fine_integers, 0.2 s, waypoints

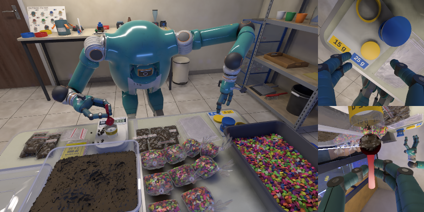R 436 -211 169, 58 80 -18, -80 60 10, 8, tips 0 -13 144, 12 13 147, -12 13 146. L 418 345 96, 2 0 -100, 59 -81 1, 78, tips 0 48 145, 12 -47 147, -12 -47 146. Base. Camera 1019 -131 576, -80 19 -56, 24 97 -1
43618,-21150,16903,-7424,16556,7583,831,0,-1266,14418,1151,1286,14654,-1152,1264,14584,41801,34540,9646,29773,9749,204,7755,0,4782,14541,1151,-4698,14659,-1152,-4668,14645,0,0,0

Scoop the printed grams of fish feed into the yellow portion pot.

42707,-22194,16559,-6494,14235,8251,0,0,960,13243,1152,-518,13843,-1152,-805,13614,41803,34511,9614,29779,9766,188,7811,0,4809,14540,1152,-4742,14656,-1152,-4703,14645,-6,6,0
